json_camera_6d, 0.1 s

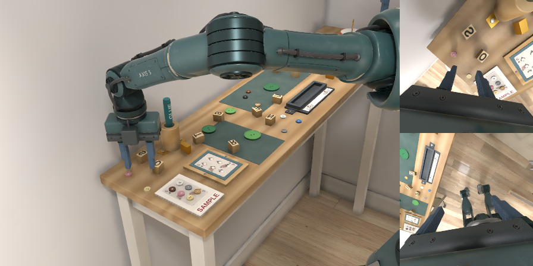R 496 -295 1036, 6 85 53, 100 -6 -1, 110. L -135 67 992, 7 84 54, 100 -2 -9, 44. Base. Camera 1508, -6 -85 -53
{"right": {"position": [0.496, -0.295, 1.036], "rotation": [-0.021, -0.531, 0.847, 0.998, -0.062, -0.014], "gripper": 0.110}, "left": {"position": [-0.135, 0.067, 0.992], "rotation": [0.061, -0.542, 0.838, 0.996, -0.025, -0.089], "gripper": 0.044}, "base": [0.000, 0.000, 0.000]}

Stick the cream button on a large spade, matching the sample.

{"right": {"position": [0.496, -0.295, 1.036], "rotation": [-0.021, -0.530, 0.847, 0.998, -0.062, -0.014], "gripper": 0.110}, "left": {"position": [-0.135, 0.069, 0.990], "rotation": [0.018, -0.540, 0.841, 0.998, -0.048, -0.052], "gripper": 0.028}, "base": [0.000, 0.000, 0.000]}
